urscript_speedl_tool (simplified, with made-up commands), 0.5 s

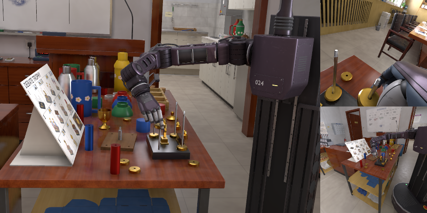R 17 366 1257, 35 93 12, 32 0 -95, 20, tips 13 15 104, 12 59 105, 5 37 54, -8 36 48, -18 35 44. Base. Camera 1245, 1 23 97, 100 -5 0

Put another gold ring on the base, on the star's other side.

speedl(in_tool([-0.048, 0.000, 0.121, 0.00, 0.00, 0.00]), a=5)
rq_move(240)
set_thumb([0.000, 0.000, 0.000])
set_index([0.000, 0.000, 0.000])
set_middle([0.000, 0.000, 0.000])
set_ring([0.000, 0.000, 0.000])
set_little([0.000, 0.000, 0.000])
set_base([0.000, 0.000, 0.000])
